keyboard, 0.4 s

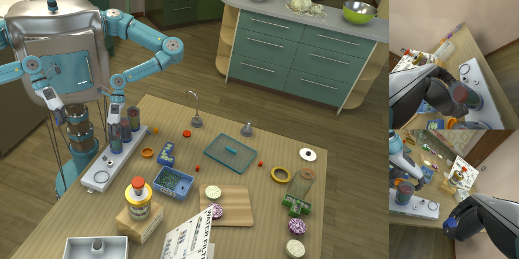R -453 866 910, 0 100 0, 65 0 -76, 23, tips 15 25 124, 21 62 126, 4 62 125. L -263 987 982, 0 100 1, -3 -1 100, 64, tips 15 -7 124, 21 -86 125, 4 -86 125. Base. Camera 1146, 6 69 72, 100 -9 0

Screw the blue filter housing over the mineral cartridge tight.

R> x15 L> d2 s1 q46
